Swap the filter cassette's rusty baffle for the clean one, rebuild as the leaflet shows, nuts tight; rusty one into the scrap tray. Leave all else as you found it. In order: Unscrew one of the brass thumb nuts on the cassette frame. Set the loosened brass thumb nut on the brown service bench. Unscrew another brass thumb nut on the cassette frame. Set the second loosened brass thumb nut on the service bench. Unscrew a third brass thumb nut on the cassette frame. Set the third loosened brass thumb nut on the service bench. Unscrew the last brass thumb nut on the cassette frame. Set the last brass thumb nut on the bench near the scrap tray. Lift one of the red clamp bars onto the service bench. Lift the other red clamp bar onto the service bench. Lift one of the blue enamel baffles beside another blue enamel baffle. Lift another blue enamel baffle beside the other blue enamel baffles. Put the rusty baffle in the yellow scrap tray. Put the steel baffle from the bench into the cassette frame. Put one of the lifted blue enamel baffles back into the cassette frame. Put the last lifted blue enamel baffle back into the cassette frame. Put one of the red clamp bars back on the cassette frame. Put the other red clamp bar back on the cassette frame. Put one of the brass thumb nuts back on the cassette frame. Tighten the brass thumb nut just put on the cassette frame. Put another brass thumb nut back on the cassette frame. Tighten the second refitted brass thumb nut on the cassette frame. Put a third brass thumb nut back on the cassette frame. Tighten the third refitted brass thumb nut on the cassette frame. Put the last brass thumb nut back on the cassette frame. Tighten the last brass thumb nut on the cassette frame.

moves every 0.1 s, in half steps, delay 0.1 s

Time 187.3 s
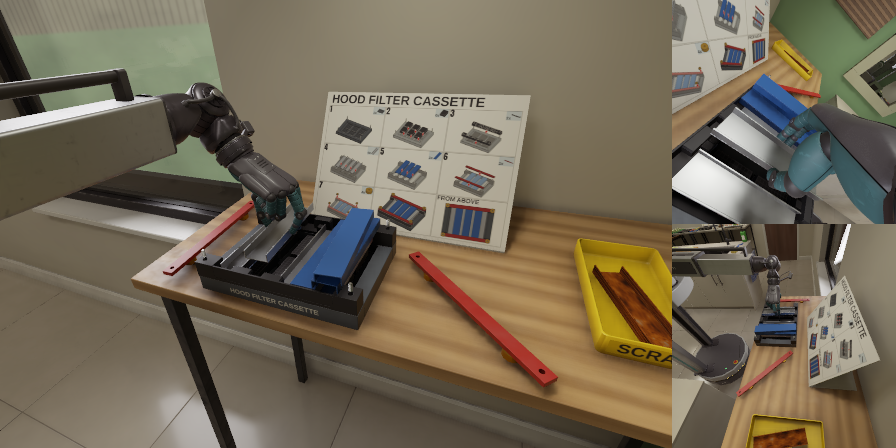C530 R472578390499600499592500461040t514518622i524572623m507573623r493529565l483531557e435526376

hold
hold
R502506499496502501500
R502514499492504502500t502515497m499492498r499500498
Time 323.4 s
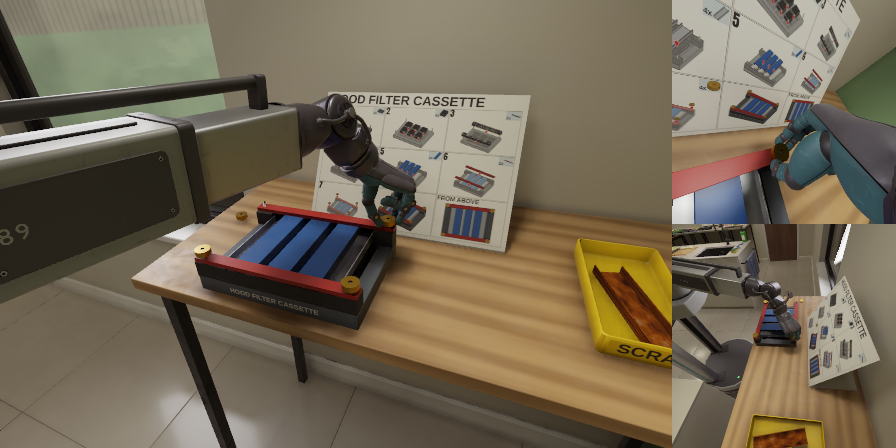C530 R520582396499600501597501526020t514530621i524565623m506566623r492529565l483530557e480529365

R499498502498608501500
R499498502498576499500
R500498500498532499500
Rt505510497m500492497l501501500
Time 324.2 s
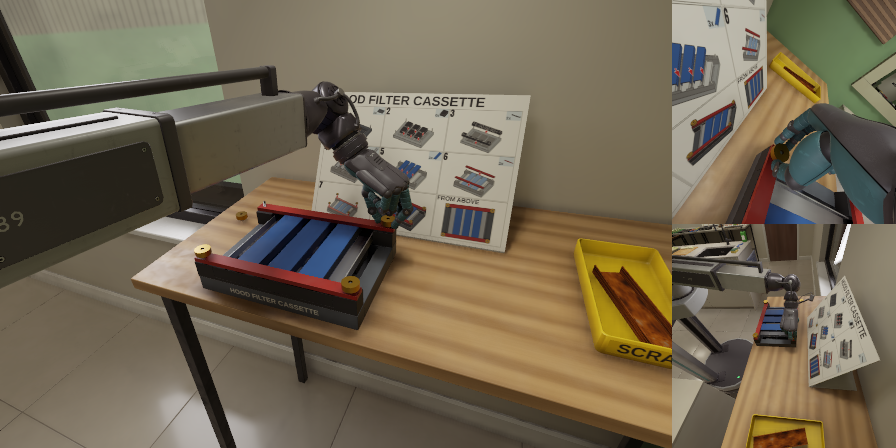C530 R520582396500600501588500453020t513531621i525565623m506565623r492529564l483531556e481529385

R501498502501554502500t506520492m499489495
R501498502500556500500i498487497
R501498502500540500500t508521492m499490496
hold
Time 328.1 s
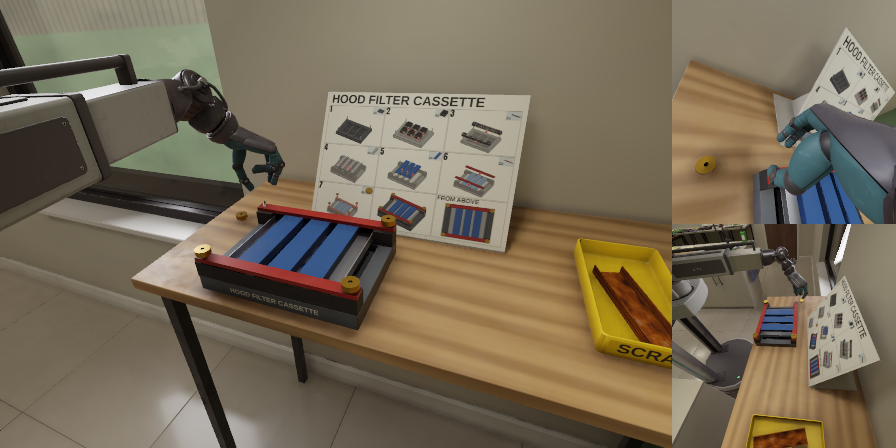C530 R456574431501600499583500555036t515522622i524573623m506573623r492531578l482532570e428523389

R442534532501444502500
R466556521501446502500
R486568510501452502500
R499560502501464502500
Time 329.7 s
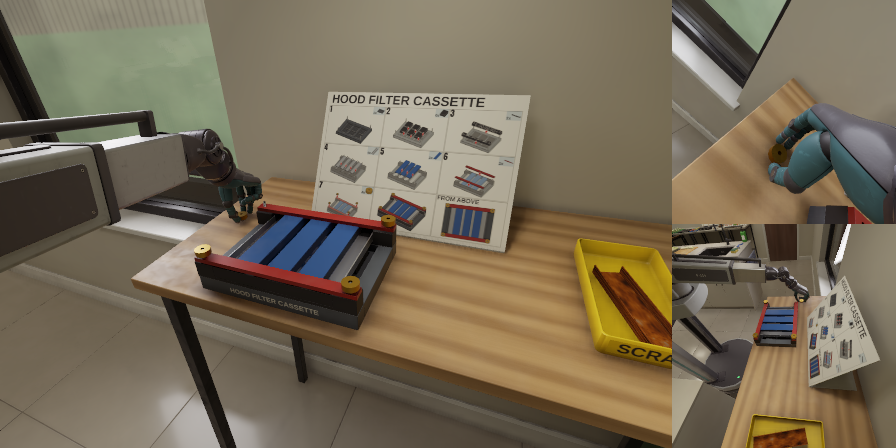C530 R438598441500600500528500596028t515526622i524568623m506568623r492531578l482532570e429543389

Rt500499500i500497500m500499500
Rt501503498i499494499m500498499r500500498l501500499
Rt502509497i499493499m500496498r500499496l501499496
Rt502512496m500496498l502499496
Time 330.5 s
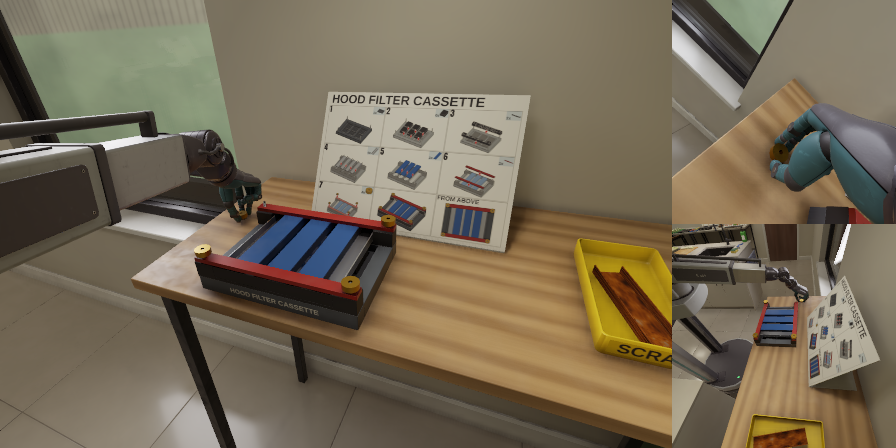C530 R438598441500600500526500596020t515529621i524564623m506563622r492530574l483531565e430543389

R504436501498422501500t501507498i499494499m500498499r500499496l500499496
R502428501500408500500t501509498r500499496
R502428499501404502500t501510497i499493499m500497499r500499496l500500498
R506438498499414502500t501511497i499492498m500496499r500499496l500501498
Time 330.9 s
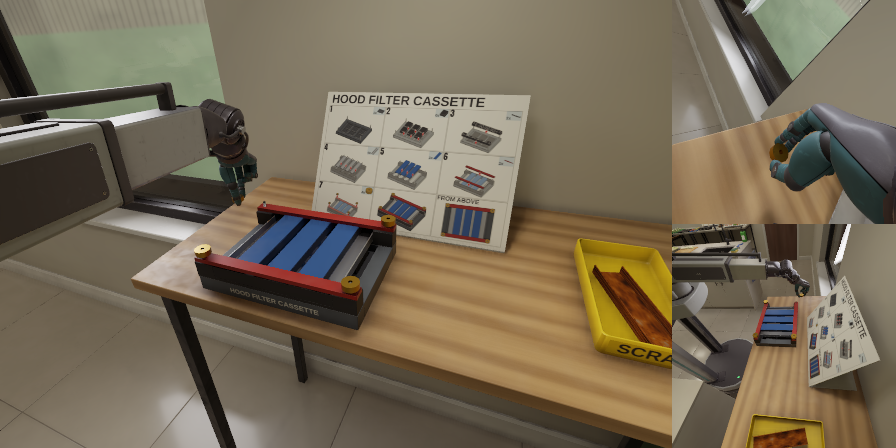C530 R438585440501600500474501596020t515529622i524565623m506564622r492529569l483530560e442532391

R511454495498426501500r500500496
R519472487498432501500
R529484478499432502500t502511497
R540492464498420501500
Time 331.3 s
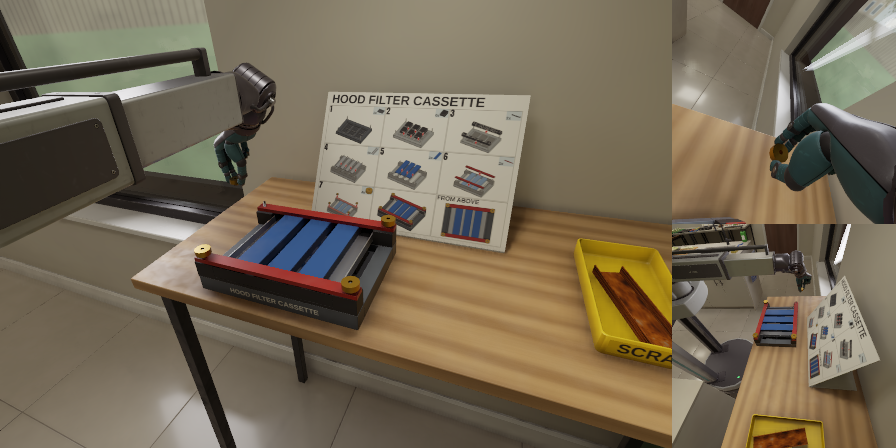C530 R440574439501600500424501565020t515529622i524564623m507563622r492528566l483531557e455523400

R552496455498408501500r500501498l501500500
R557498452496402501500
R556498454496406499500
R543498466498430499500
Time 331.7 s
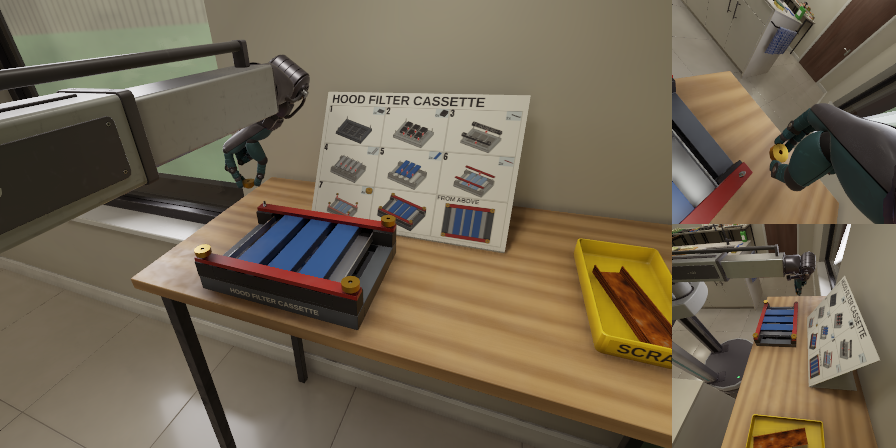C530 R450573429500600501400500503020t515529622i524564623m507563622r492529565l483531557e468522409

R527498478496456499500
R513500488496478499500
hold
Rt502508498i499494499m499498499r499500498
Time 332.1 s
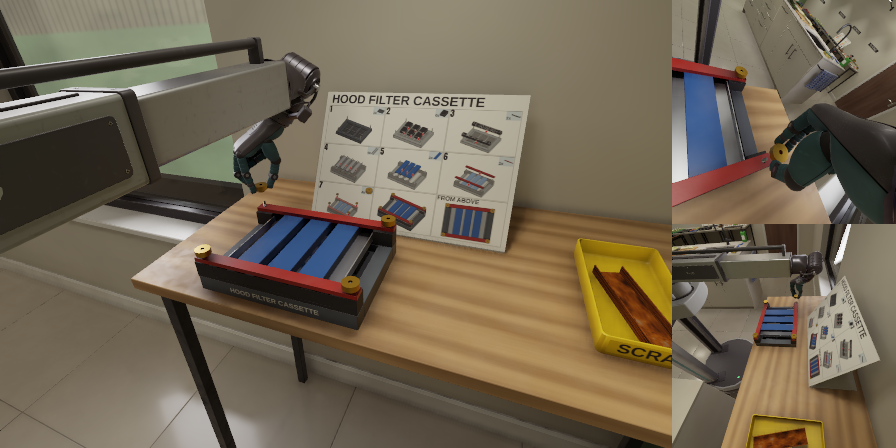C530 R457573424500600501406500466020t515529622i524564623m507563622r492529565l483531556e472522414

hold
R501502502l500500501
R502516501m500498499
R502530501
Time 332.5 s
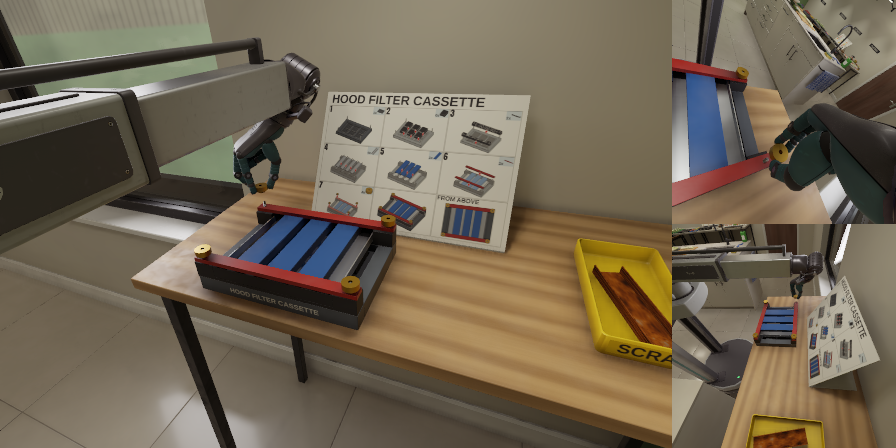C530 R457573424500600500406500466020t516529622i524564623m506563622r492529564l483531556e472522414

R502530499
R502526499
hold
R501504502
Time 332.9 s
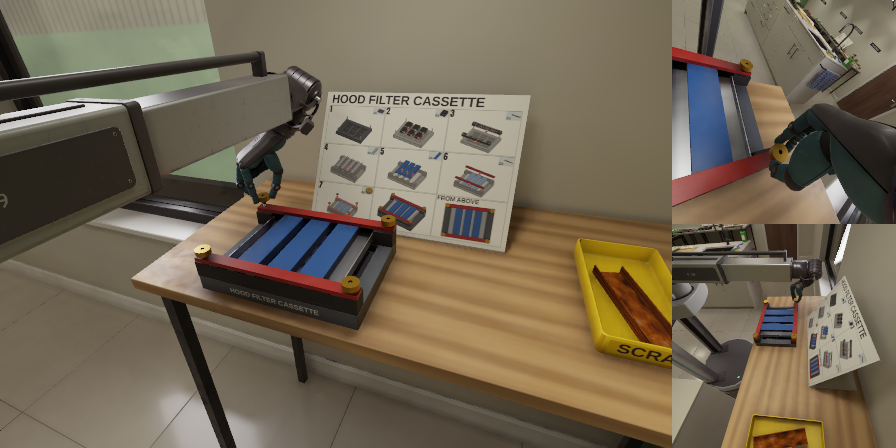C530 R457579424500600500406500466020t516529622i524564623m506563622r492529564l483531557e472527414

hold
hold
R500504500
R500508500500508500500
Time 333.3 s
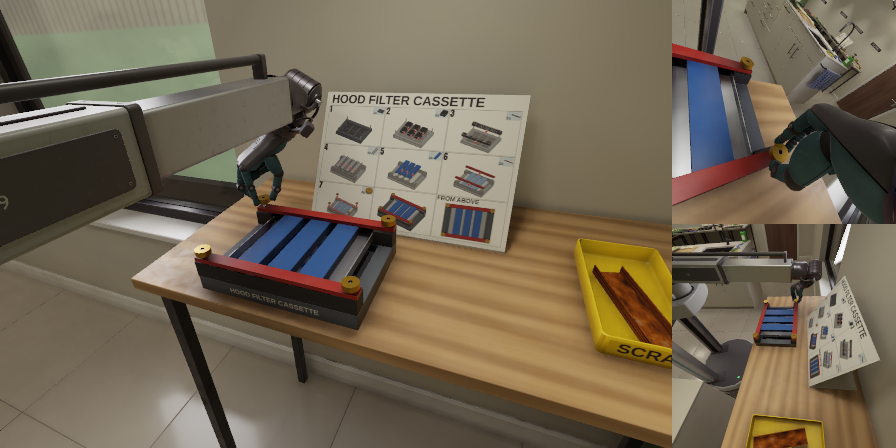C530 R457580424500600500406500466020t516529622i524564623m506563622r492529564l483531557e472528414

R502506499500548500500
R502502499502592499500
R502502499502612499500t501509498i498493499
R502502499502616501500t502511497
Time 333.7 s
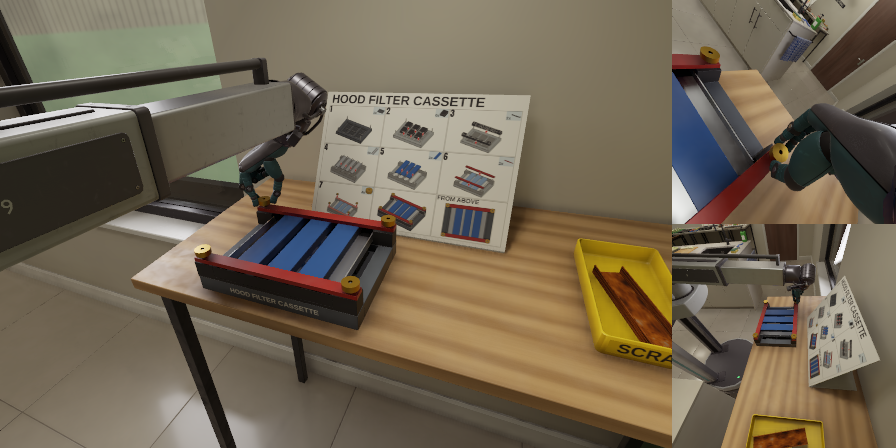C530 R457581424501600500401501512020t515529622i524564623m506563622r492529564l483531557e474529405

R502502499502616501500t502512496i498492498m500497499
R500502500502616501500
R500500500502616499500
R499500498502614499500
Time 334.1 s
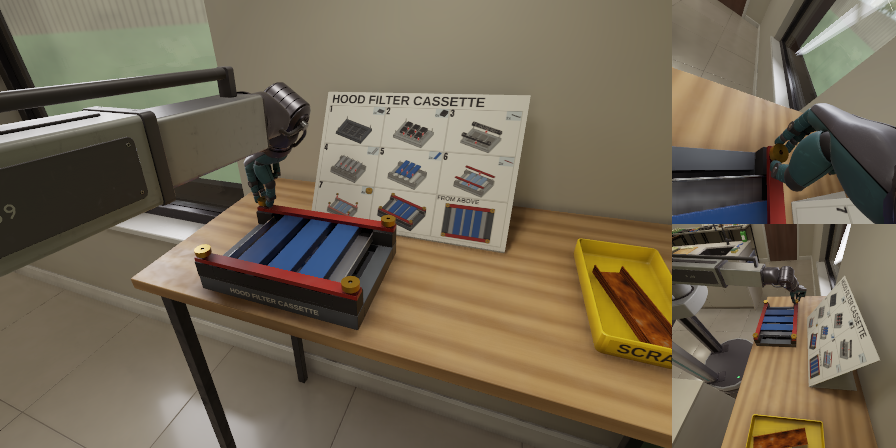C530 R458581423499600499447501585020t514529621i524564623m506563622r492529564l483531557e467529383

R499500498504612499500
R498500501503606497500
R498500501501604498500
R496500501502604499500
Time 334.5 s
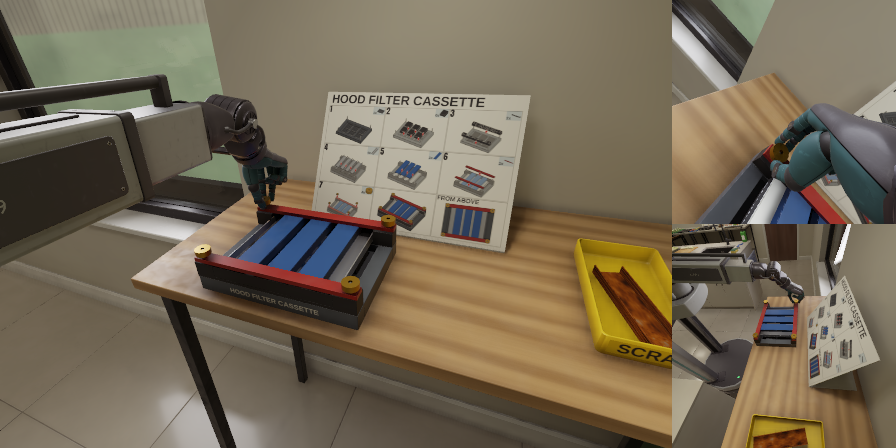C530 R458581423499600499518501598020t514529621i524564623m506563622r492529564l483531557e448529373

R497500503502608499500
R499500502499612498500t504511497m500496499
R499500502499614498500
R499500502499616498500
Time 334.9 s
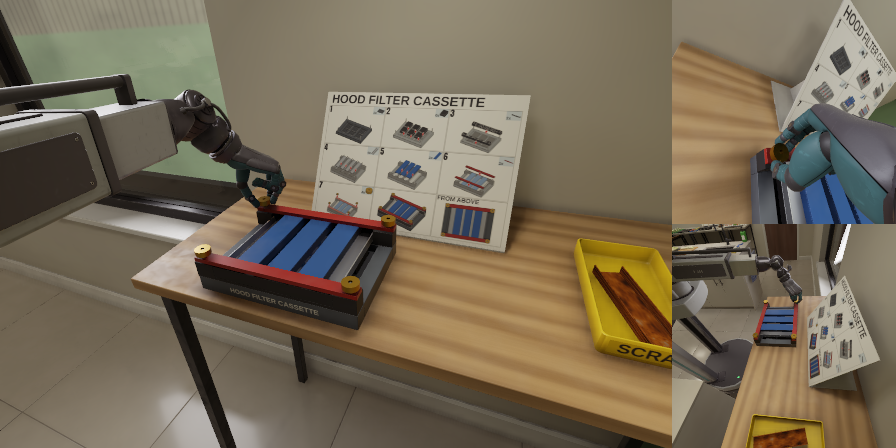C530 R458581423499600500590501544020t514529621i524564623m506564622r492529564l483531557e431529381

R499500504498618501500
R499500504498616501500
R501500504498616501500
R501500504498616501500t505511497
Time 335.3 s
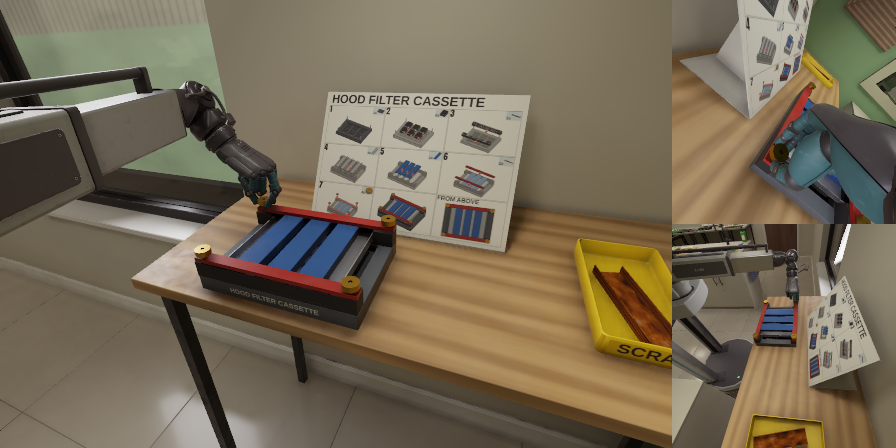C530 R457581423500600501591501458020t514529621i524564623m506563622r492529564l483531557e426529403

R501500504496586501500t502505499i499496500m500498500r500500499l501500500
R501500504496538501500t499500500i500501500m500501500r500500501l501500500
R502500501498478501500t500499500r499500500l500500501
R502500501500422500500r500500499l500500501
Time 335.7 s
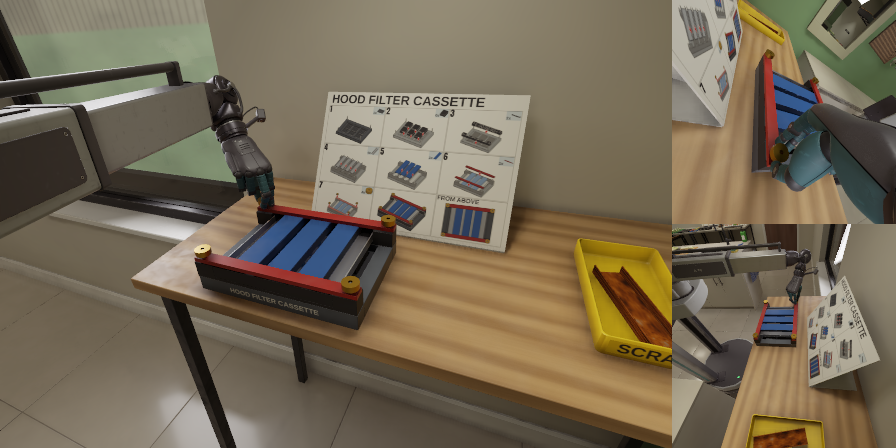C530 R457581423500600500562500422022t513528622i524566623m506565623r492529565l483531556e433529419

R500500500500392500500t501499500i500501500m500501500r500500499
R500500500499384498500t500498500i500501500m500501500
R501500502499384498500t500495500i500504500m500504500
R500500500499384498500
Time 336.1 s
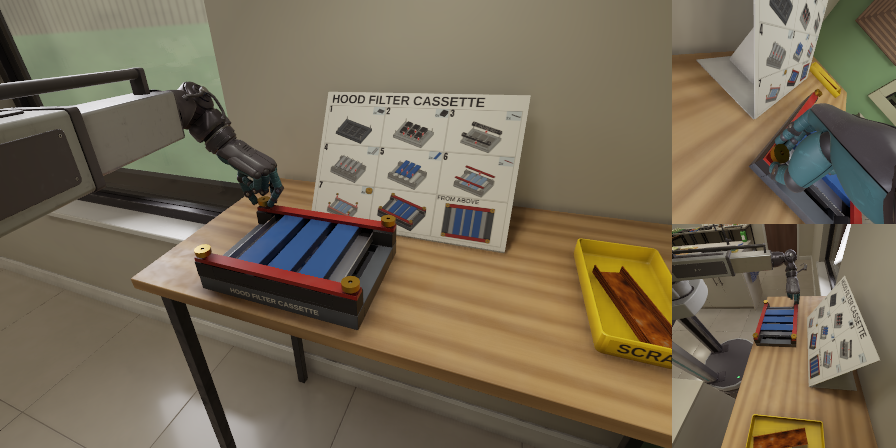C530 R457581423499600500599501490025t514526622i524567623m506566623r492529565l483531557e426529401

R500500500501384498500t500498500i500504500m500504500r500500503l500500502
R502500499502384499500t501500500r500499505l500500508
R502498499500386500500m500502500r500502509l500499508
R504498499502392499500l500501508
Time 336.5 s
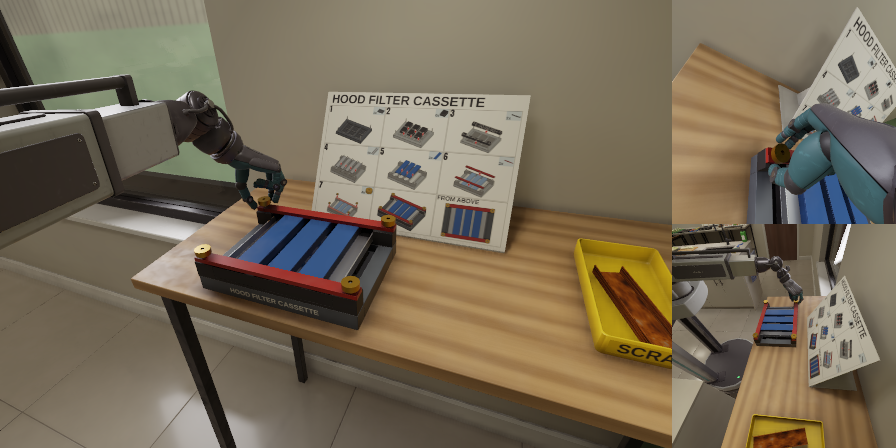C530 R457581423500600498571501571033t514523622i524571623m506570623r492528569l482531561e433529380

R504500501502396499500r500501504
R505500503501396502500r499501503l500502505
R503500503501394502500r499501503l500501504
R501500504501390502500
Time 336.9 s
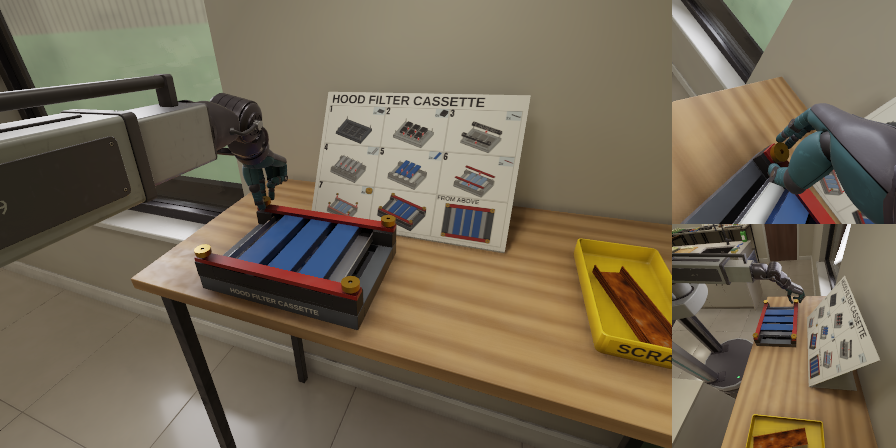C530 R458581423501600499508501600033t515524622i524571623m506571623r492530575l482532567e450529373

R501500504501386502500r500501501
R501500504499384502500l500501502
R501500502499382502500
R499500502499384502500
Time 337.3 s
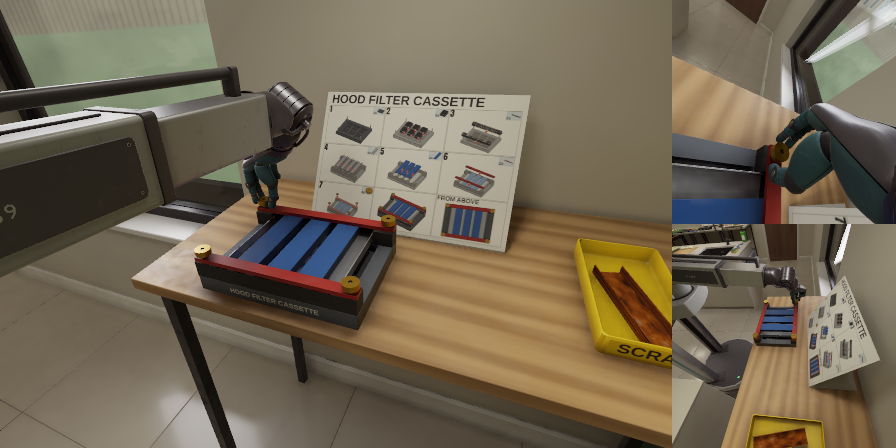C530 R458581423501600500430501571033t515524622i524571623m506571623r491531578l482532570e468529384

R501500502496384501500t500502500i500493499m500498500
R501500502496382501500t500505500i500491499m500495500
R499498502496400501500
R499498502496444501500t500504500i499500500m500495500
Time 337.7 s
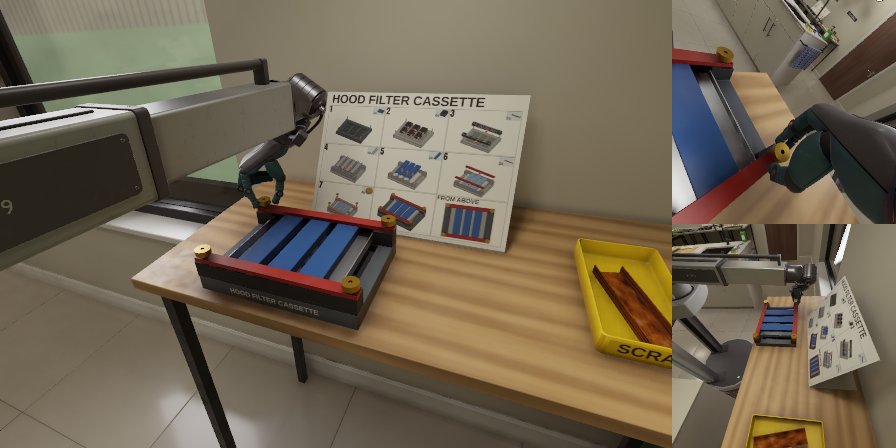C530 R457581423501600501400501490028t515525622i524567623m506570623r491532578l482533570e474529407

Rt500504500i499500500m500495500
R502500501498496501500t500499500i500499500m501500500
Rt500504499i500495499m500499499r500499498l501500499
Rt501507498i499493499m500497499r500499496l501499496
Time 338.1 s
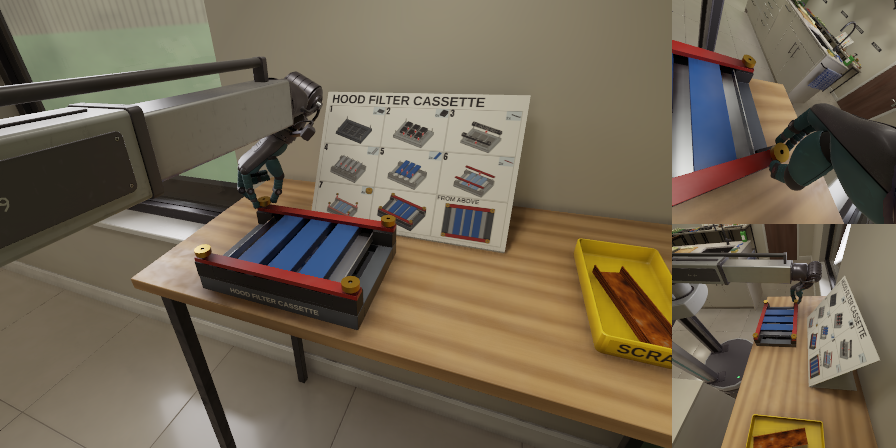C530 R457581423500600500406500466023t515528622i524567623m506566623r491532578l482533570e472529414

R500500500500516500500i499494499m500496499l502499496
R502500499500558500500t501508498i499494499m500496499r500499496l502499496
R502500501500598500500r500499496l502500496
R502500501502614501500t501508498i499493499r500499496l501499496
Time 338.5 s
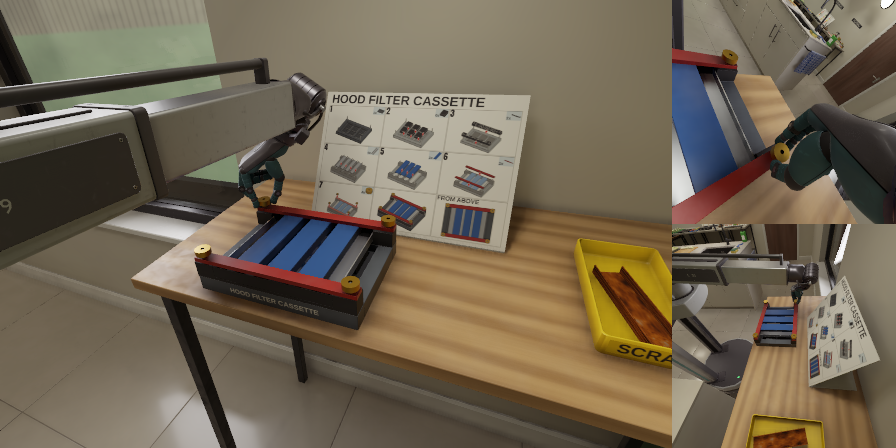C530 R457581423501600499400501495021t515530622i524565623m506565623r491531574l483531566e474529409

R502500499502616501500t501510497m500495498r500499496l501499496
R502498499502616499500t501510497i499492498r500499496l501499496
R502498499502616499500r500499496
R500498500504616499500i498492498r500499496l500500497
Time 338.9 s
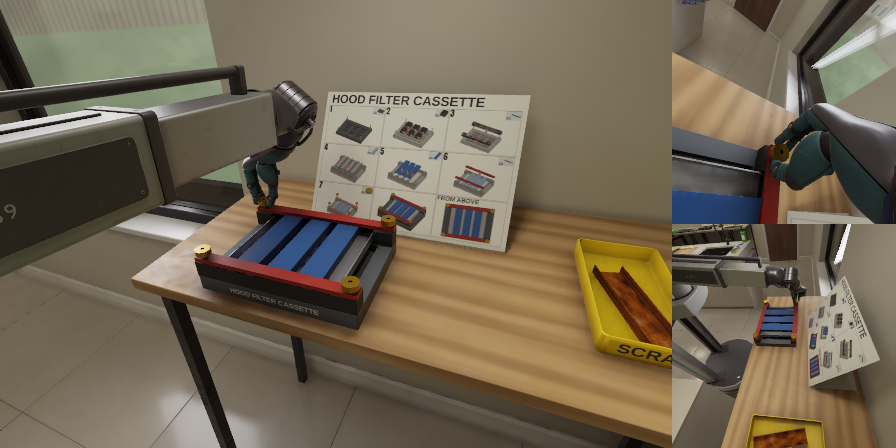C530 R458581423500600498433501574020t514530622i525565623m506565622r492529570l484530560e469529387

R500498500504614499500t502510497r500499496
R500498500504610499500t503511497r500500496
R500498500502606499500
R498496501502604499500
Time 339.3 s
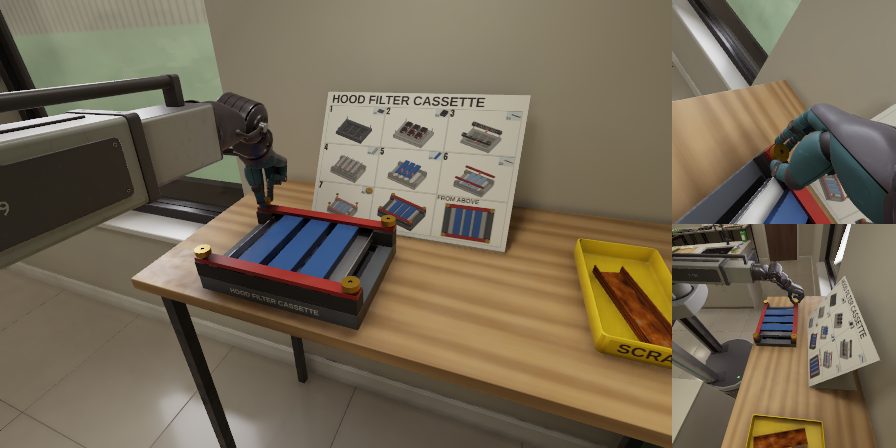C530 R458582423499600499513501599020t515530622i524565623m506564622r492528566l483530558e452529373

R499496502501604498500r500500497l500501499
R499496502501608498500
R499496502501614498500
R499496502499616498500
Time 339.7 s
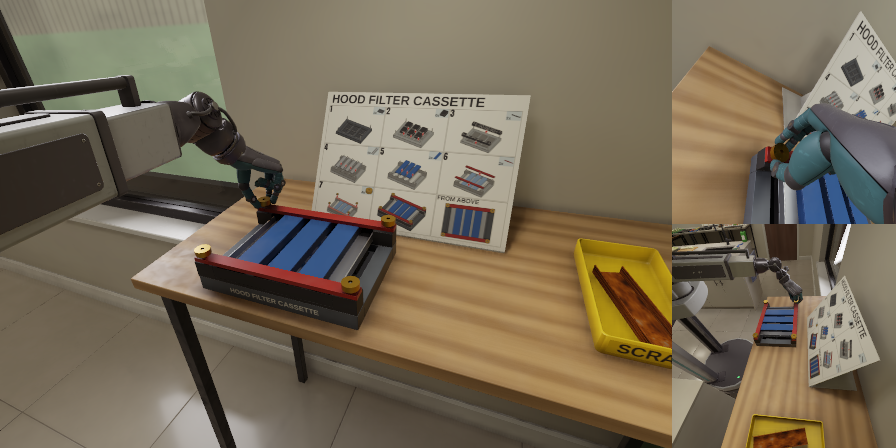C530 R457582423498600500581501559020t515530622i524565623m506564622r492529564l483531556e434529378

R499496502499616498500
R501496502499616498500
R501496502498616501500
R501498504498616501500
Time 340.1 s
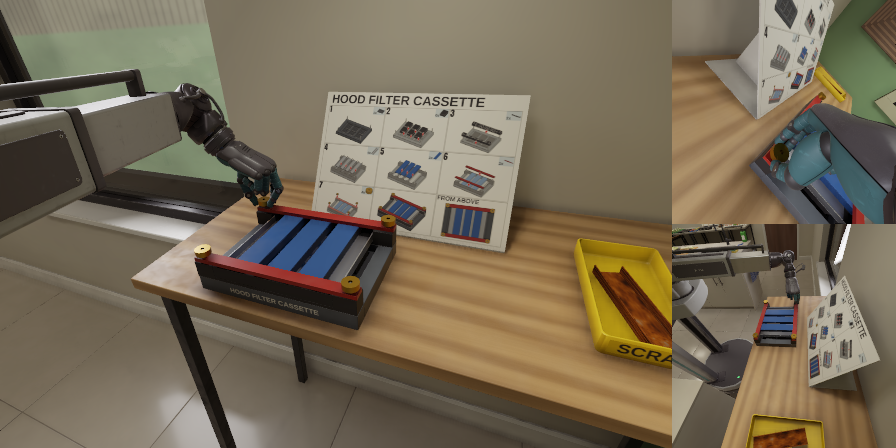C530 R457581423499600501599501485020t514530622i524565623m506564622r492528564l483531556e426529398

R501498502498614501500t503509497i499493499m500497499
R501496502496576501500t501504499i499497500m500499500
R501496502496526501500t500499500i500501500m500501500r500500501
R500498500498466501500r500500501
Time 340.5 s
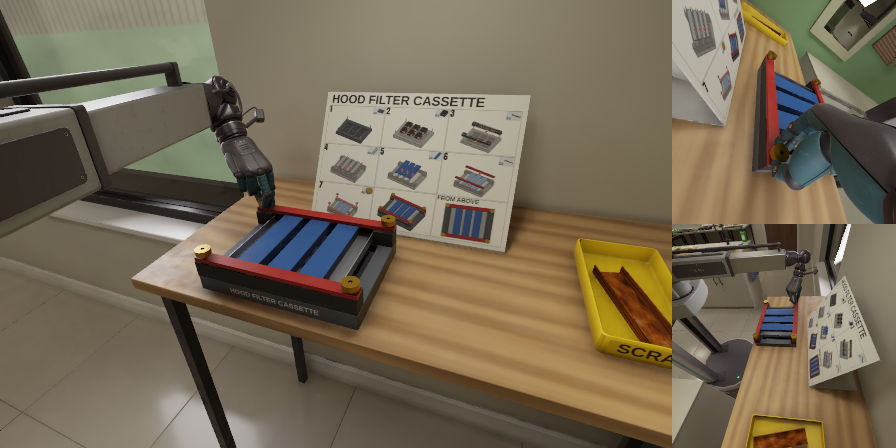C530 R457581423500600500561500420021t514530622i524566623m506565623r492528564l483531556e433529418

R500498500500414500500t500499500i500501500r500500499
R500498500499390498500t500499500i500501500m500500499r500500499
R500498500499384498500t500498500i500503500m500502500r499500500
R502500499499384498500t500495500i500505500m500505500r500500503l500500502
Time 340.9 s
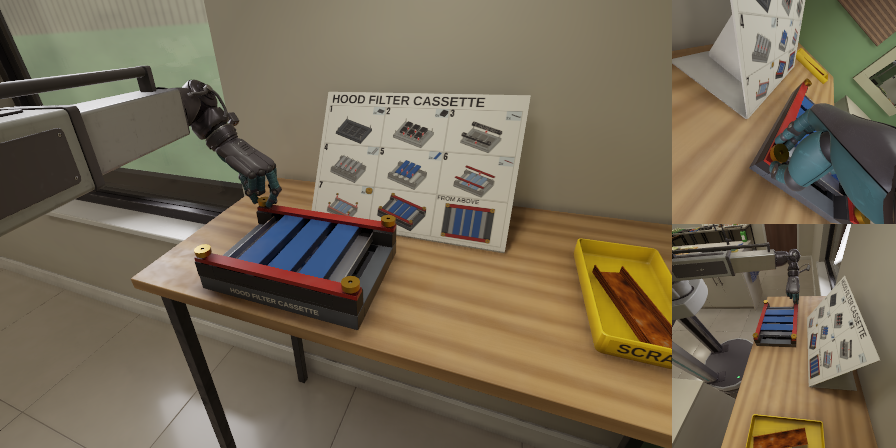C530 R457581423500600500592500462024t514528622i524567623m506566622r492528565l483531556e427529406

R502500499499384498500t501496500m500506501r500501505l500499506
R500500500500384500500m500503500r500501505l500500510
R502500499502386499500m500501500l500500506
R502500501502388499500r499502505l500500505
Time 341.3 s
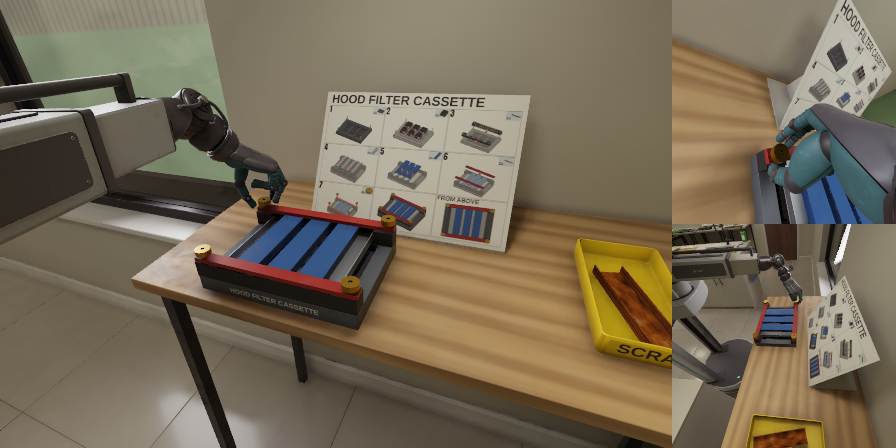C530 R457581423500600498588501548033t515524622i524571623m506572623r492529570l483530561e430529383

R502498501502392499500r499502505l500502506
R504498501502396501500
R504500501501396502500r500501503l500502505
R503500503501392502500l500501502
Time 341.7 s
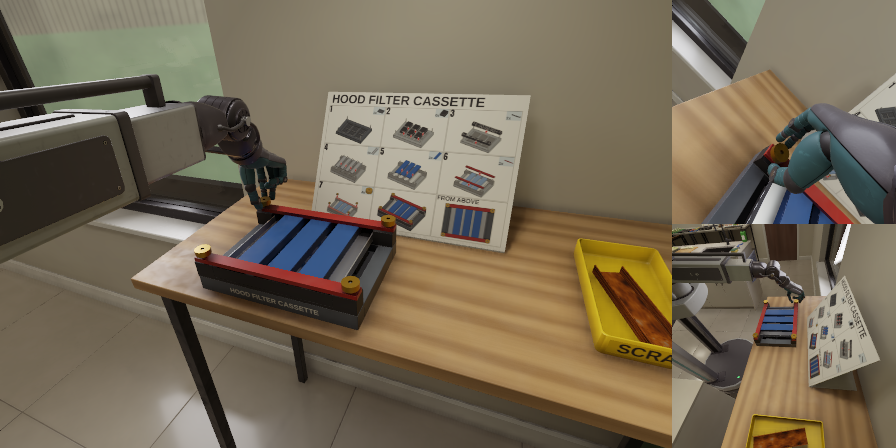C530 R457581423501600499514501599033t515524622i524572623m506571623r491532577l482532568e446529373

R503500503501388502500r500500501l500500502
R501500504501386502500
R501500504499384502500
R501500504499384502500
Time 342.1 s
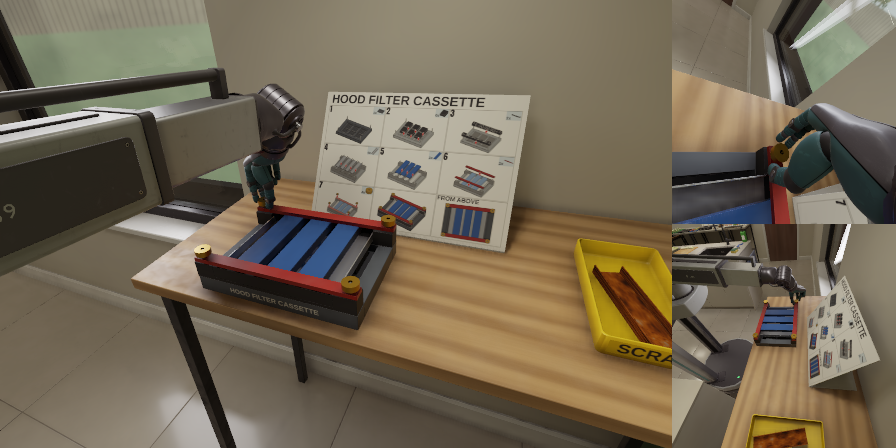C530 R457581423501600500435501576033t515523622i524572623m506571623r491532578l482532570e464529380

R501500504499384502500
R499500502496384501500t500503500i499493499m500497500
R499500502496384501500t500505500i499491499m500496500
R499500502496406501500t500505500m500496500
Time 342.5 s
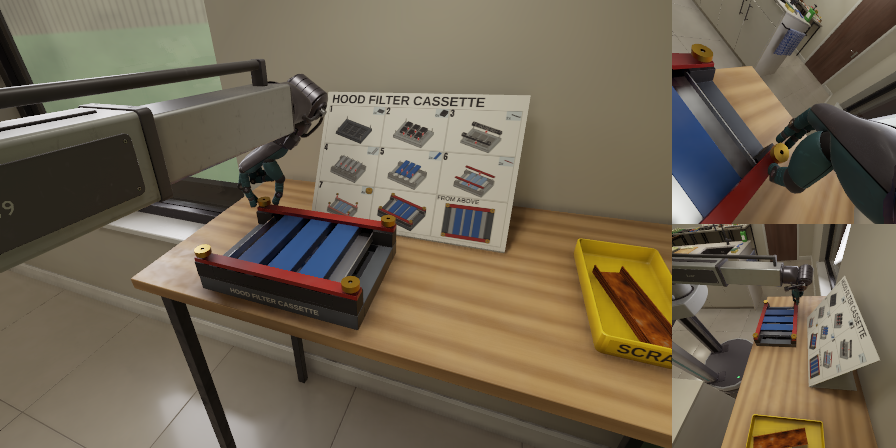C530 R457581423501600501400501509032t515524622i524570623m506571623r491532578l482532570e474529402

R501498502496452501500t500505500i500496500m500496500
Rt500499500i500501500m500496500
Rt500499500m500496500
Rt500504499i500497500m500499500
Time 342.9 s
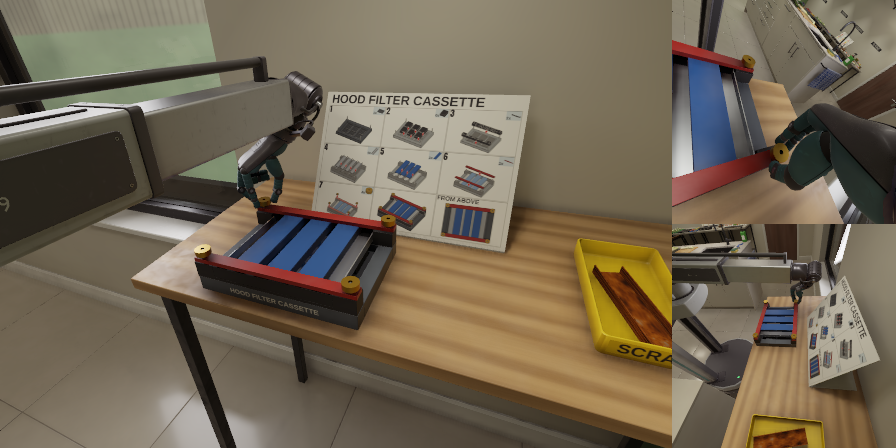C530 R457581423500600500406500466024t515527622i524566623m506565623r491532578l482532570e472529414

R500500500500522500500t501510497i499494499m500498498r500499496l501500498
R500502500500568500500t500508498m500499499l502499496
R502500499501602502500t501508498m500497499r500499496
R502500499502614501500t502509498i499495499r500499496l502500496
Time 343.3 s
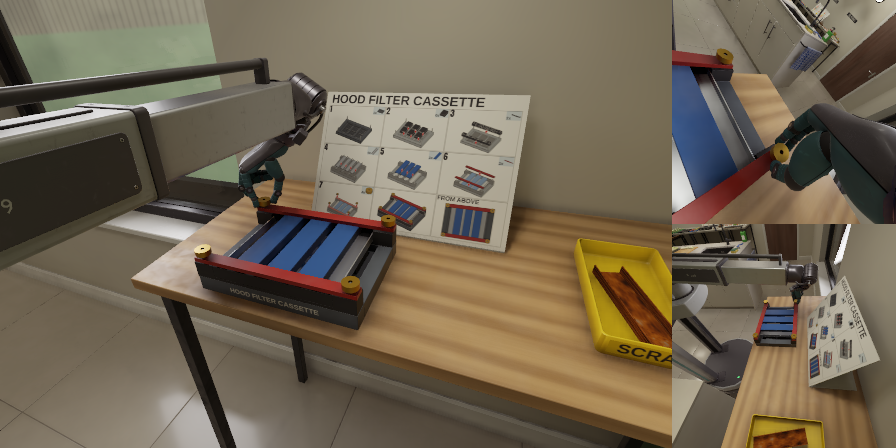C530 R457581423500600499400500500022t514529622i524565623m506565622r491531576l482531568e474529408

R502500499502616499500t503510497i499494499m500496499r500499496l502500496
R500500500502616499500t503511497i499493499m500495498r500499496
R500500500502616499500r500499496l501499496
R500500500504616499500r500499496l500499496
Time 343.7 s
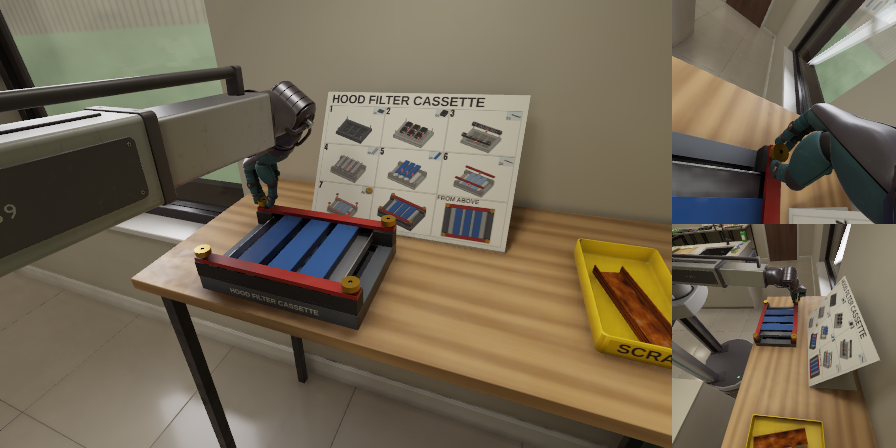C530 R458581423500600499437501577021t515529622i524565623m506565622r491530572l484531563e469529386

R500500500504614499500i499493498r500499496
R500498500502608499500t502512496r500499496l500500497
R498498501502604499500r500500496
R498498501501604498500r500500496
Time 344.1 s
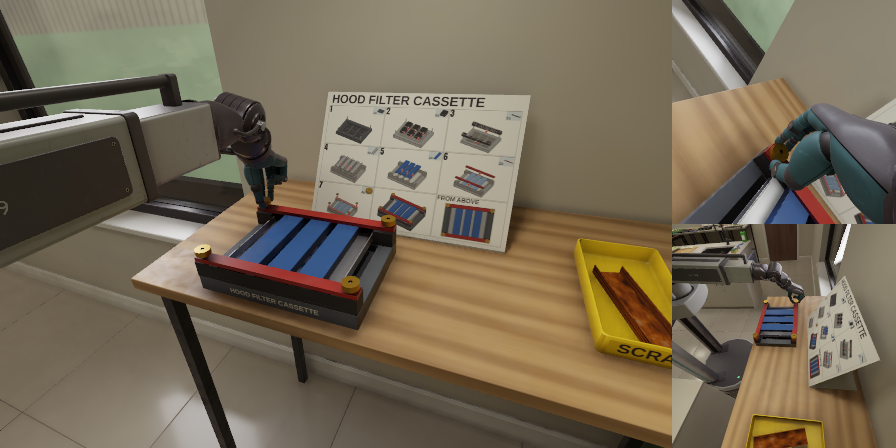C530 R458581423499600498516502599021t515529622i524565623m506565622r492529568l483530558e451529373

R499498502501606498500
R499498502501610498500t503511497i499492499r500500496l501501500
R499498502501614498500
R499498504499614498500
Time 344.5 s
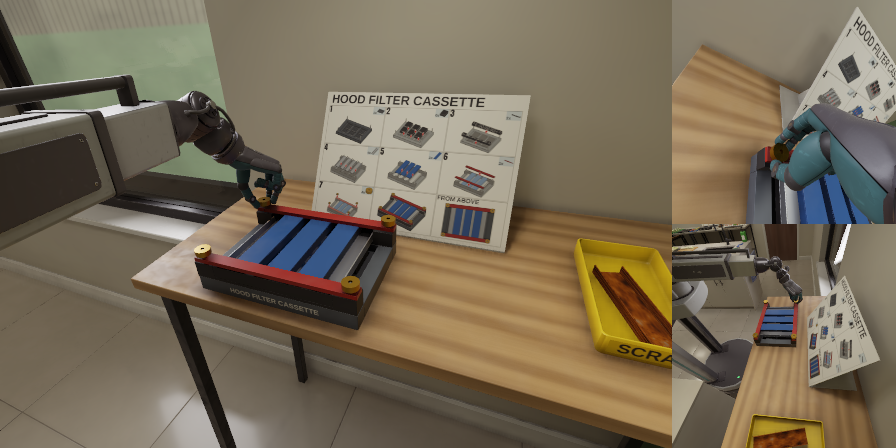C530 R457581423499600500584501555021t515529622i524565623m506565622r492529565l483531557e433529378

R499498504499616498500
R499498502499618498500
R501498502498618501500
R501500502498616501500
